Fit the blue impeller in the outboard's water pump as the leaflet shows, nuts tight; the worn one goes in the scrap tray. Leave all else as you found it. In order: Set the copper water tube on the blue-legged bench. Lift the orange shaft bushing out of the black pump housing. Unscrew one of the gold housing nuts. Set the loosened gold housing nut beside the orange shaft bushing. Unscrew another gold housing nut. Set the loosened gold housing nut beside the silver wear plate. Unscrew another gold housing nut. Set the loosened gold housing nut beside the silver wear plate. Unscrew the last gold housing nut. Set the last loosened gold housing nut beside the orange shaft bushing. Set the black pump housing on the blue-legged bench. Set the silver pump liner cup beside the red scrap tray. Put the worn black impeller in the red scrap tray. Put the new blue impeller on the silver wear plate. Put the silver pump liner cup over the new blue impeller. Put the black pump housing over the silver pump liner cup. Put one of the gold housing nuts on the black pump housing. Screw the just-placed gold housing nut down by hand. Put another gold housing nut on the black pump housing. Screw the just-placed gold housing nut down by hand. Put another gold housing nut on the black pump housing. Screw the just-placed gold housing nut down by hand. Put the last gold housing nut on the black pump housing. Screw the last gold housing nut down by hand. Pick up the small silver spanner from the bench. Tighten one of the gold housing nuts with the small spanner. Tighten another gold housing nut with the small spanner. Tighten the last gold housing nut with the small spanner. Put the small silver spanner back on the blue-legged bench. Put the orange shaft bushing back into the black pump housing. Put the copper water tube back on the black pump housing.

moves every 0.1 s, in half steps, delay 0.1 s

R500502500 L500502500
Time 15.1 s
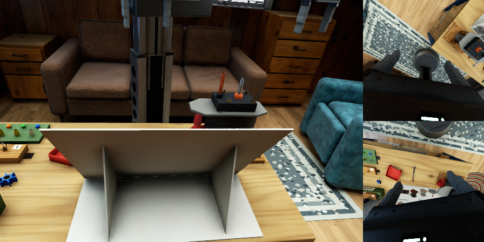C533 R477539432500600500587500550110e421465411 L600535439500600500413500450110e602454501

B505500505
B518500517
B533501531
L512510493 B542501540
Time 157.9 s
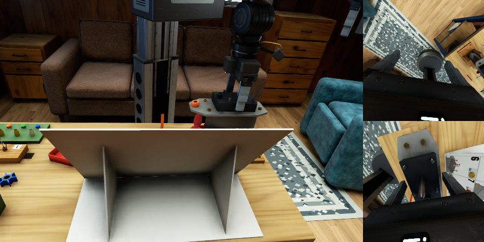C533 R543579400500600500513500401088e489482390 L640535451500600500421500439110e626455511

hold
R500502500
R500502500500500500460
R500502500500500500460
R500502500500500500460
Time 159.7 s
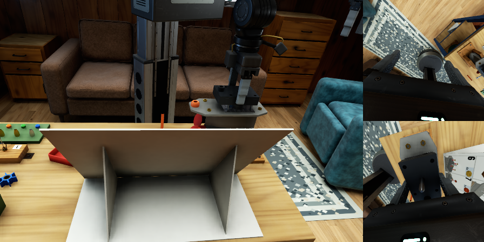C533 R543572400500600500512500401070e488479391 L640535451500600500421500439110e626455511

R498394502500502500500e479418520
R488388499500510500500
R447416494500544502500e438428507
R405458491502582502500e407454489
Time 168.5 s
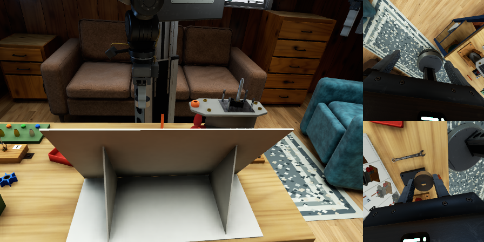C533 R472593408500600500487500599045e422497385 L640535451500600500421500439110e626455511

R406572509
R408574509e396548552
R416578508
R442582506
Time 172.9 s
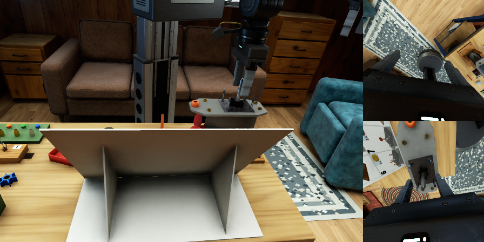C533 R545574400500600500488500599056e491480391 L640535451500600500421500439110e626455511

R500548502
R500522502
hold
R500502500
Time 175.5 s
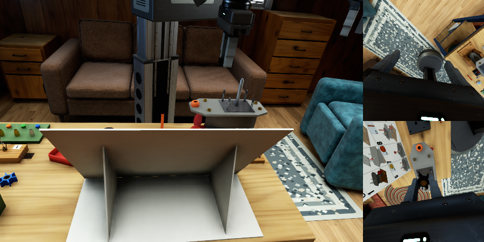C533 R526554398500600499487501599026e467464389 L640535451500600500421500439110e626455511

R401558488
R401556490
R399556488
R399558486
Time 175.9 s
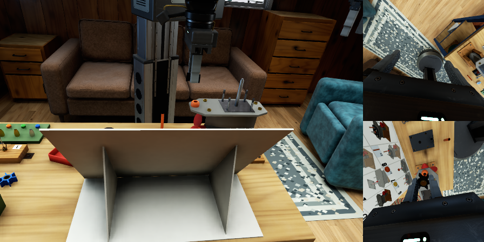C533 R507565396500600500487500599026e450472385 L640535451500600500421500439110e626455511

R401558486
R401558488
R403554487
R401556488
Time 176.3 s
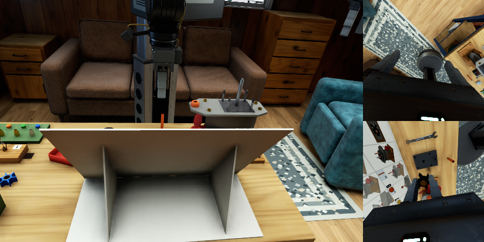C533 R489575393500600500487500599026e436480384 L640535451500600500421500439110e626455511

R401556488
R401558488
R403558487e396558536
R401558488
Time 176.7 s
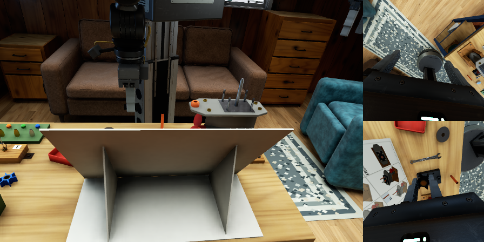C533 R467587391500600500487500599026e411492390 L640535451500600500421500439110e626455511

R399556488
R401556486e412538553 Le498496502
R403556485
R403556487
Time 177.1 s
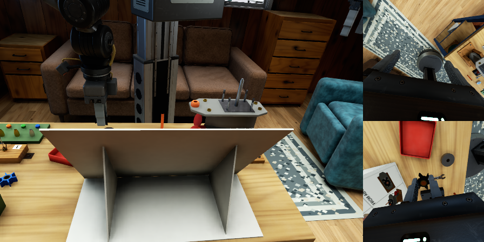C533 R447598388500600500487500599026e394501400 L640535451500600500421500439110e626455511

R419546488
R437536493
R466520497
hold
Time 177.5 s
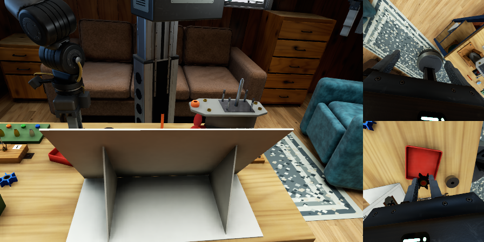C533 R433606386500600500487500599026e387503406 L640535451500600500421500439110e626455511

R500502500
hold
hold
R494528498
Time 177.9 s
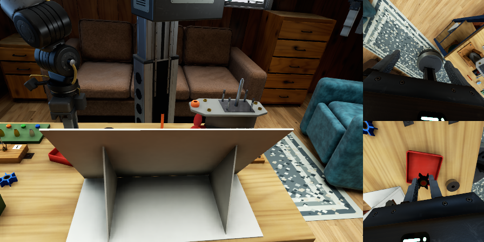C533 R431607386500600500487500599026e386503407 L640535451500600500421500439110e626455511

R490552499
R490568499e517520489
R494566498e515522489
R496552500e513518491
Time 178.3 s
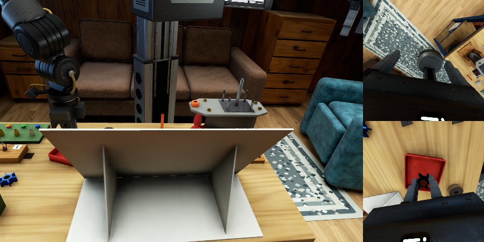C533 R430616386500600500488500599026e389507404 L640535451500600500421500439110e626455511

R500534500500500500520e510510493
R500518500
hold
R500502500
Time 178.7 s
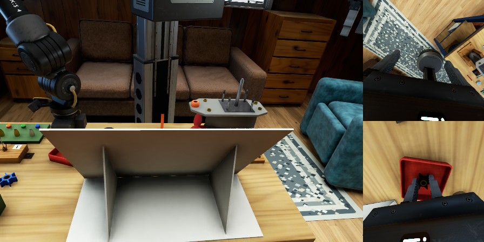C533 R430622386500600500487500599040e391509403 L640535451500600500421500439110e626455511

hold
hold
hold
hold
R500476500500500500506
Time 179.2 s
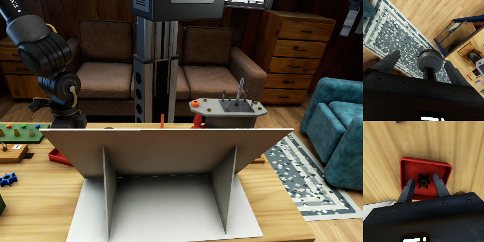C533 R430622386500600500487500599046e391509403 L640535451500600500421500439110e626455511

R498450494
R490442473500498500500
R478454448500496500500
R470478422500494500500
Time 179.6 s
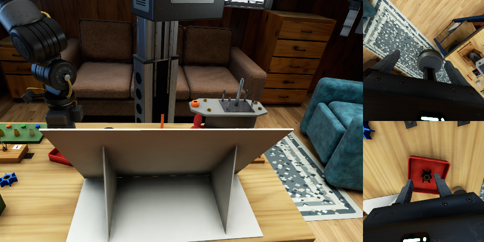C533 R428612381500600500486500599052e387506406 L640535451500600500421500439110e626455511

R463494409500492500500
R453504409500490500500
R442506420500490500500
R425508438500492500500
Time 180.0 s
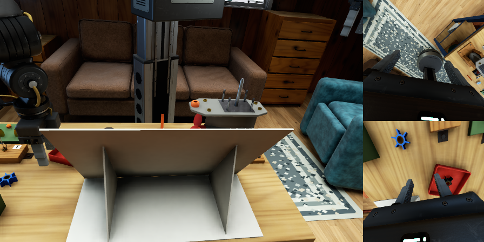C533 R420612366500600500481500598052e389506404 L640535451500600500421500439110e626455511

R414508456498494500500
R424508472498494500500
R438506481
R467504487
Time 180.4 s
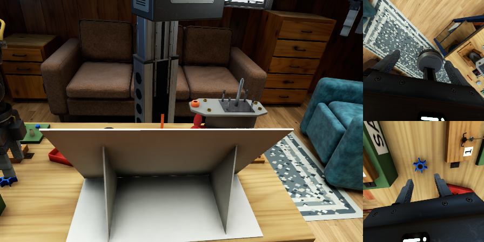C533 R404613357501600500476500597052e389507404 L640535451500600500421500439110e626455511

R488502495498498502500
R500502500
hold
hold
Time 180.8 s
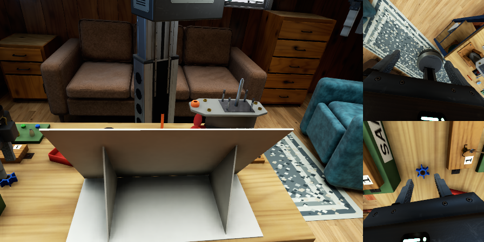C533 R402613356500600500475500597052e389507404 L640535451500600500421500439110e626455511

R494520498500506500500
R490538497502510500500
R490548497502508500500
R496544496500504500500e519510486
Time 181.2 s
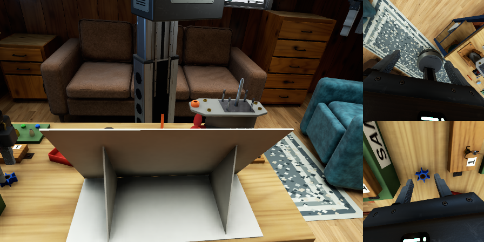C533 R401617356500600501479499598052e391508403 L640535451500600500421500439110e626455511

R498534498
R500522500
R500514502
hold
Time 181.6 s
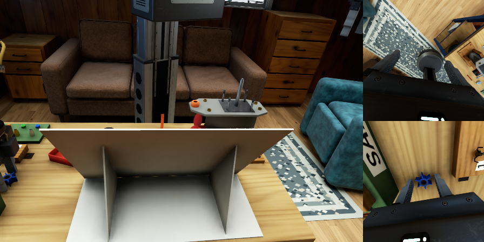C533 R400623356500600500480500598052e395511400 L640535451500600500421500439110e626455511

hold
R500502500500500500473
hold
hold
hold
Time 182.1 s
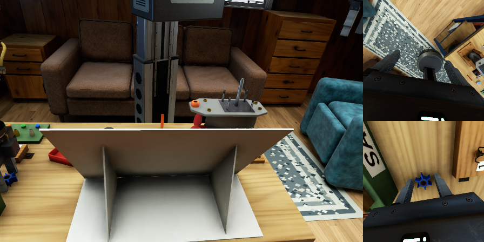C533 R400624356500600500480500598049e395511400 L640535451500600500421500439110e626455511

R500502500
hold
hold
hold
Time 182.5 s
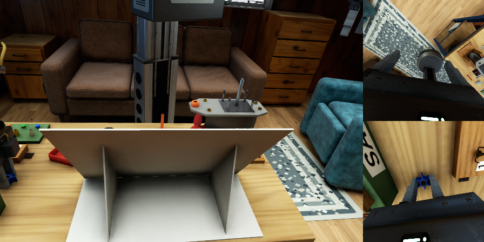C533 R400624356500600500480500598029e395511400 L640535451500600500421500439110e626455511

hold
R521480506500500500495
R543458513
R572446523500502500500
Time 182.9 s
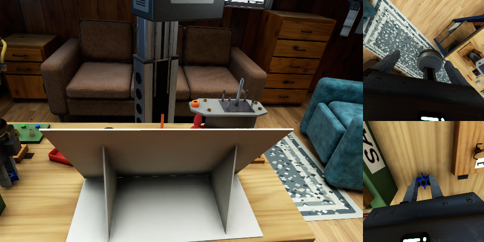C533 R404620357500600500480500598028e393509401 L640535451500600500421500439110e626455511

R591450529
R601454532
R603456532
R603458532
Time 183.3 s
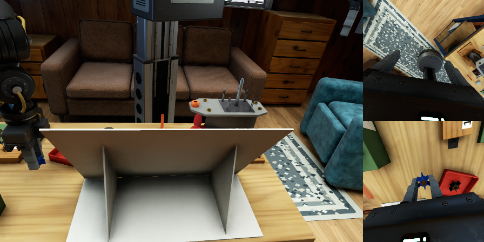C533 R423610363500600500481500598028e392506402 L640535451500600500421500439110e626455511

R603456534500502500500
R603456534e530480476
R605456534502502500500
R603456532502502500500
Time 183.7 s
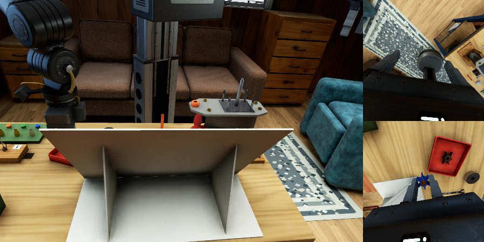C533 R443600369500600499482501598028e398503397 L640535451500600500421500439110e626455511

R605456534
R603456534
R601456534
R603456532500502500500e580466466 Le498494500
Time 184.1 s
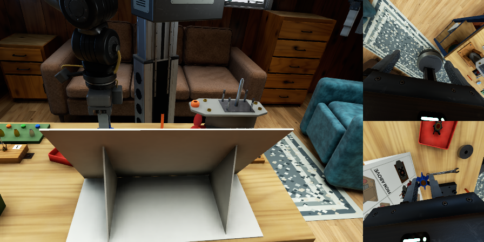C533 R464591375500600500483500599028e410500390 L640535451500600500421500439110e626455511

R603456532e590458467
R605456532e596450470
R603456534502502500500e594446477
R603454534e597446482
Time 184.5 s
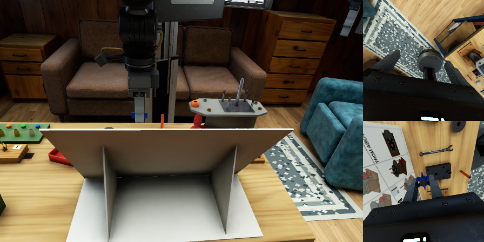C533 R482583381500600499484501599028e424494385 L640535451500600500421500439110e626455511

R603454534e600440490
R603456532e604442498
R603456532500502500500e603448504
R603456534e597456509
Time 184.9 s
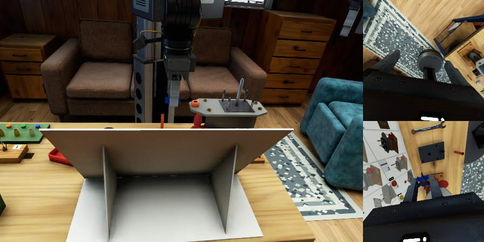C533 R505573388500600500485500599028e450481382 L640535451500600500421500439110e626455511

R603456534e600446518
R603454532e600444526
R603454532500502498500e593452529
R605458536e593464533
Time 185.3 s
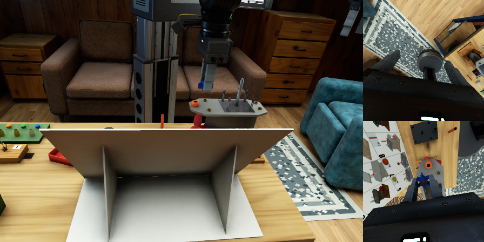C533 R523565393499600500486500599028e465474385 L640535451500600500421500439110e626455511

R603466534
R589478529
R568492521500502500500
R539500513
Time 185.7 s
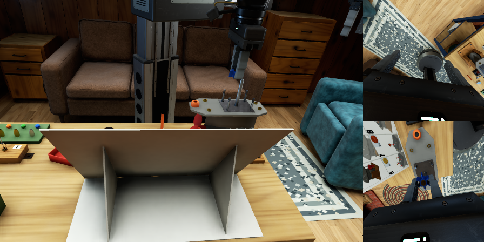C533 R543558400500600500487500599028e486470392 L640535451500600500421500439110e626455511

hold
R500502500
hold
hold
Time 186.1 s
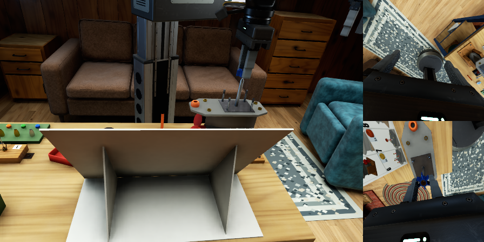C533 R545558400500600500488500599028e488470393 L640535451500600500421500439110e626455511

R500508500
R500516500
R500522500
R498524500
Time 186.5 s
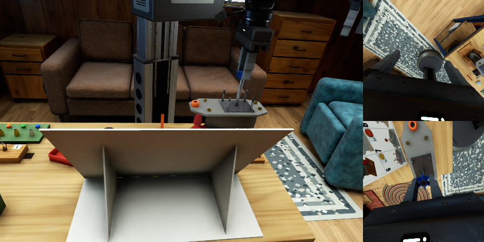C533 R545560400500600500488500599028e488471393 L640535451500600500421500439110e626455511

R498534500
R498548500
R498566500
R498566500
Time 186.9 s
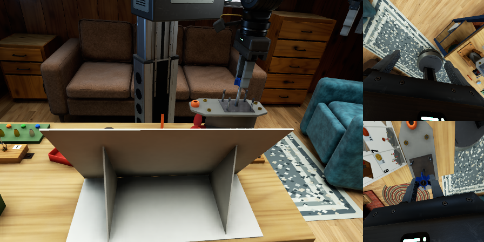C533 R545568400500600500488500599032e489477392 L640535451500600500421500439110e626455511

R498560500
R498556500e508526497
R500544500
R500534500
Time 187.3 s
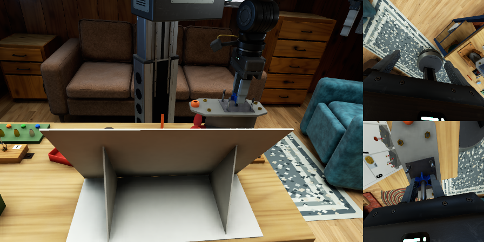C533 R545578400500600500488500599034e491482391 L640535451500600500421500439110e626455511

R498520500
hold
hold
R498504500500500500518
hold
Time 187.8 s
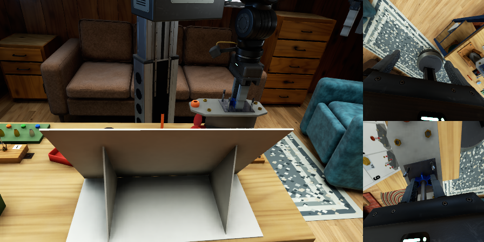C533 R545581400500600500488500599034e491485391 L640535451500600500421500439110e626455511

hold
hold
hold
hold
R500484500
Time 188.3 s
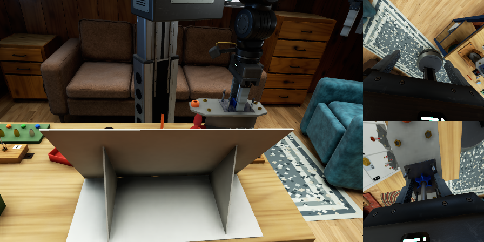C533 R545581400500600500488500599052e491485391 L640535451500600500421500439110e626455511

R498454500
R480432502500500500506
R450428506
R418448508
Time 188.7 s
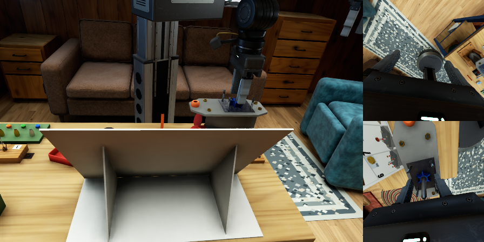C533 R543571401500600500488500599058e486477390 L640535451500600500421500439110e626455511

R396482510e408470477
R385514511
R385530511
R388540511
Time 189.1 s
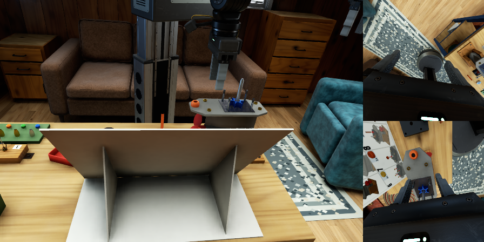C533 R522568403501600499488501599058e467476385 L640535451500600500421500439110e626455511

R393546512
R395554512
R396560510
R398566510e417542494
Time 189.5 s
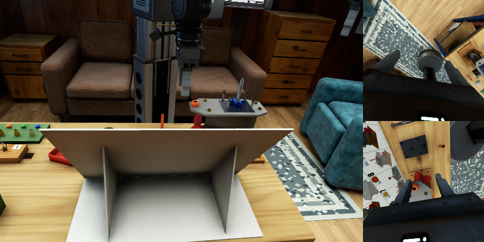C533 R501577405500600500488500599058e450484382 L640535451500600500421500439110e626455511

R398568510e412544499
R401566512e412548505
R401566512e407550511
R403564512e397556518
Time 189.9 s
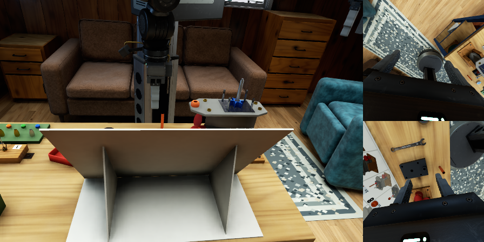C533 R481590407500600500488500599058e432494383 L640535451500600500421500439110e626455511

R398566510e386558531
R400566510e387554541
R398568510e382550551
R408560509e396536554
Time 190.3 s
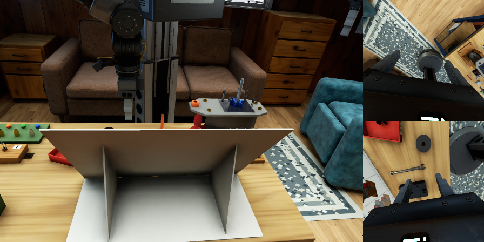C533 R462603410500600500488500599058e410506390 L640535451500600500421500439110e626455511

R426548508
R450532504
R476516502
hold
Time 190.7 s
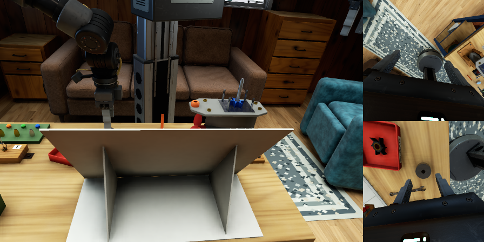C533 R449611411500600500488500599058e399509397 L640535451500600500421500439110e626455511

hold
hold
R500522500
R502542500
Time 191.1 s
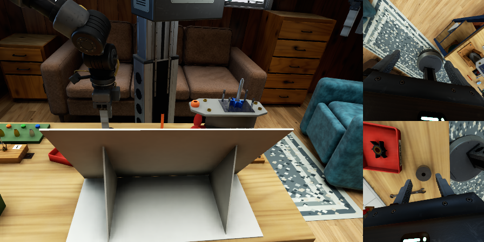C533 R448612411500600500488500599058e399510397 L640535451500600500421500439110e626455511

R502552502
R502548500
R500538500
R500526500
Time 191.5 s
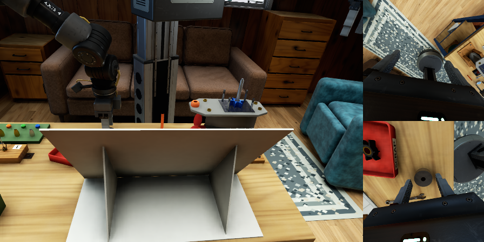C533 R448620411500600500488500599058e401513396 L640535451500600500421500439110e626455511

hold
hold
R500502500
R500502500500500500460
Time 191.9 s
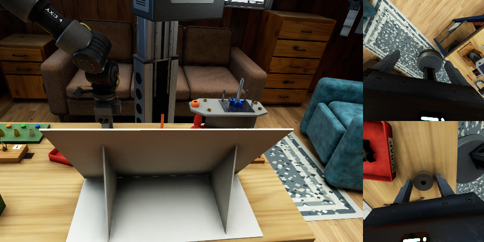C533 R448623411500600500488500599058e402515396 L640535451500600500421500439110e626455511

R500504500500500500460
R500502500500500500460
R500502500500500500460
R500502500500500500490
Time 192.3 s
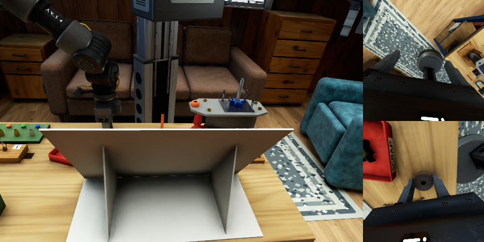C533 R448623411500600500488500599045e402515396 L640535451500600500421500439110e626455511

R500502500500500500490
R500502500500500500490
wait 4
R516476499
R536450497
R564434495e552470468
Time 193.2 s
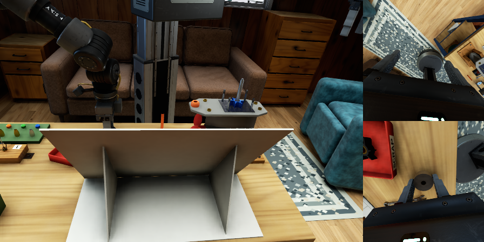C533 R450620411500600500488500599045e402514395 L640535451500600500421500439110e626455511

R584432494
R594432491
R594432491
R594432491
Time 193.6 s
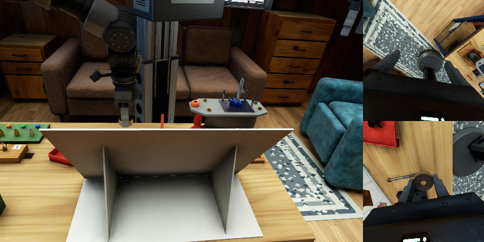C533 R469604409500600500488500599045e420507386 L640535451500600500421500439110e626455511

R594432491
R594432491e595442479 Le498496502
R594432491e591436485
R594432491
